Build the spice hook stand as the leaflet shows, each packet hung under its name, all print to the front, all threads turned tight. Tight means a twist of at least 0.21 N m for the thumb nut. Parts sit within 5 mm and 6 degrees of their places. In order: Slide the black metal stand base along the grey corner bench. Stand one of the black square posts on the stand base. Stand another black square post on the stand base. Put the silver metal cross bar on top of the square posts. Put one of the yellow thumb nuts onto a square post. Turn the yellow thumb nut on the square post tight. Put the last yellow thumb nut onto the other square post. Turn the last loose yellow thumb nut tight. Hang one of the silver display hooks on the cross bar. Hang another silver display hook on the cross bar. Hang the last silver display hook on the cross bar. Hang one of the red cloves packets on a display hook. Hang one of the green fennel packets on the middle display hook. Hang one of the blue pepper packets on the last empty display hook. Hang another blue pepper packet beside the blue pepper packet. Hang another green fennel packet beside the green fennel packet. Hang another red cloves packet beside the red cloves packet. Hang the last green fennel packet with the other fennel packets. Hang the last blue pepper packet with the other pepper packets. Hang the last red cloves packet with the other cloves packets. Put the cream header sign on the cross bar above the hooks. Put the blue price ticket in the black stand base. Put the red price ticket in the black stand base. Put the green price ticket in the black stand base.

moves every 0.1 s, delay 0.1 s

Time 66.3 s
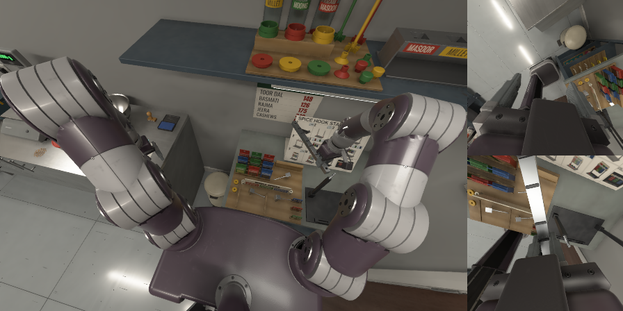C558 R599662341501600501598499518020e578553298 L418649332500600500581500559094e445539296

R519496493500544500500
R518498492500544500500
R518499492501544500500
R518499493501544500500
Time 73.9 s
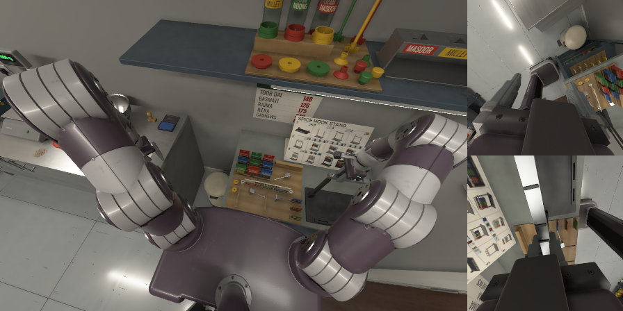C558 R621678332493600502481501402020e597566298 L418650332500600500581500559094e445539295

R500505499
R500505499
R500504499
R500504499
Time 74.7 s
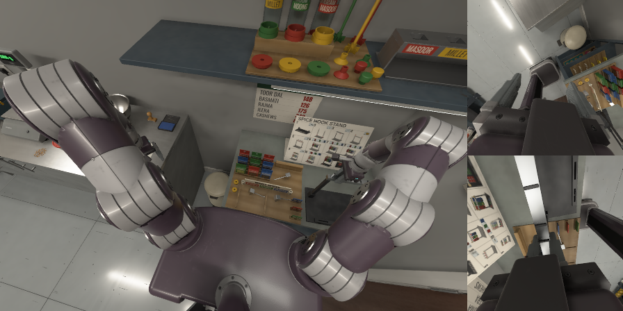C558 R622681332493600502481501402020e598568300 L418650332500600500581500559094e446539296

hold
hold
hold
R500499499500500499510
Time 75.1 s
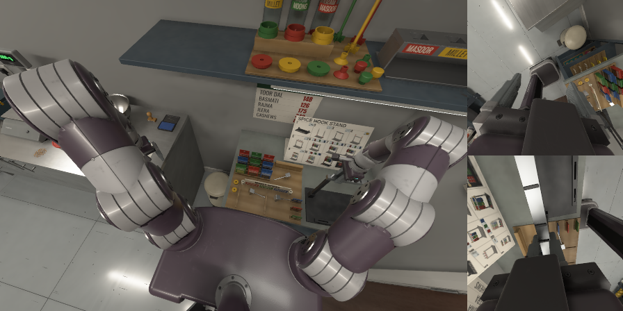C558 R621681332493600502481501402020e598568299 L418650332500600500581500559094e445539295

R500499499500500500500
hold
hold
hold
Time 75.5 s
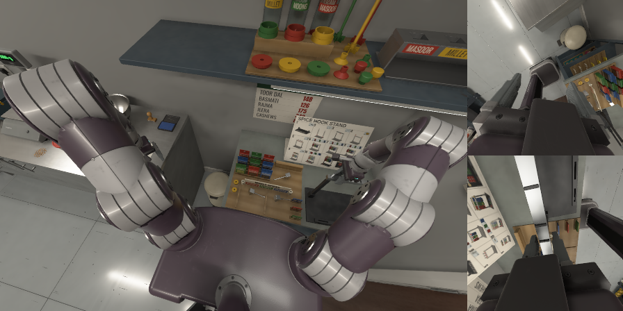C558 R621681332493600502481501402030e598568299 L418650332500600500581500559094e445539296

hold
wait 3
R500493499
R500482499500500500510
R495467499500497500500
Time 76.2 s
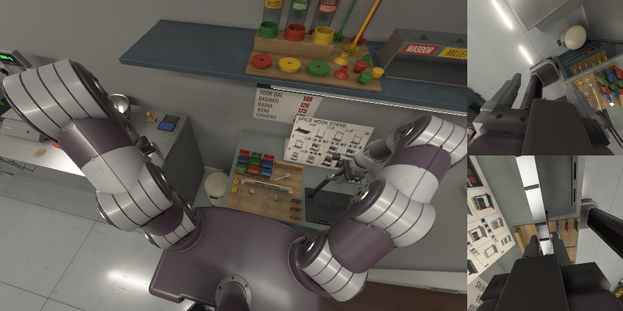C558 R621679332493600502481501402030e598567299 L418650332500600500581500559094e445539295

R489455499500493500500
R475466501500483500500
R457491502501470499500
R446513504501463499500
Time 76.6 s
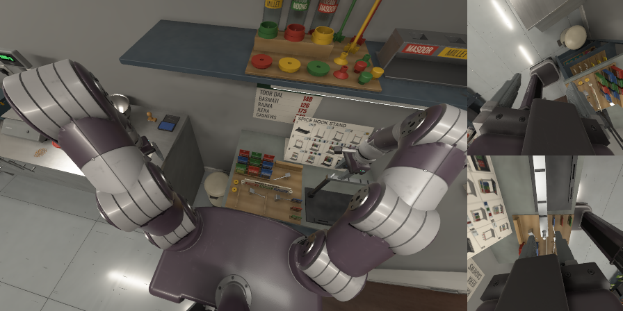C558 R614665332494600501500501400040e591557295 L418650332500600500581500559094e445539296

R444524504501460500500
R445528504501459500500
R445529503502459500500
R444529502502458500500
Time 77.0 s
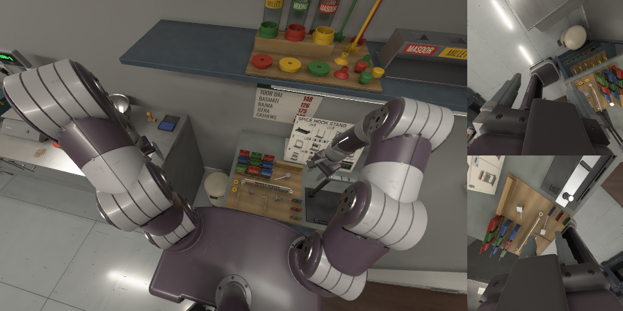C558 R590676334496600499557502418040e580558301 L418650332500600500581500559094e446539295

R444529502502457500500
R444529503501457500500
R445529503501457501500
R445529504501456501500
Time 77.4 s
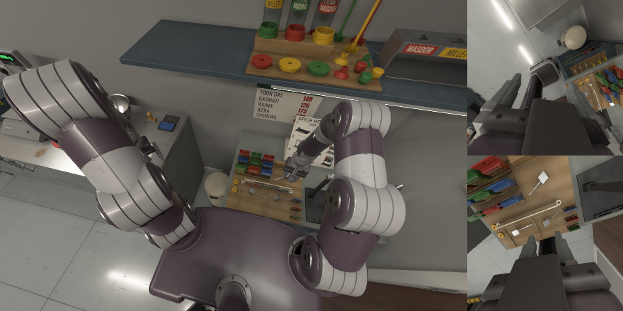C558 R566688336497600498595502468040e566565310 L418650332500600500581500559094e446539296

R445529503502456501500
R445529503502457501500
R445529503501457501500
R445529504501458501500
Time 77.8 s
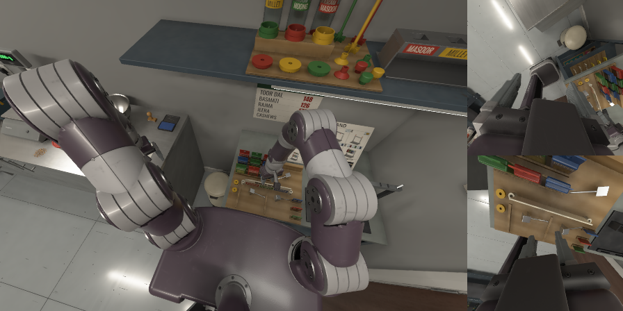C558 R542701338499600498594502533040e548577316 L418650332500600500581500559094e446539295

R445529504502459501500
R446529504502459501500
R447530503502460501500
R453536502501467501500
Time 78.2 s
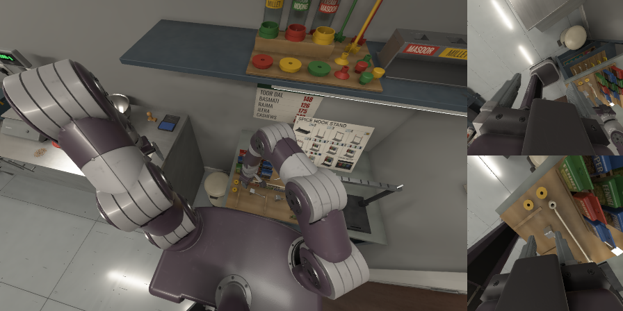C558 R518714340500600499558501582040e530590317 L419650332500600500581500559094e446539295

R464544502501475501500
R478542501501484501500
R490533500501493501500
R497520500501498501500
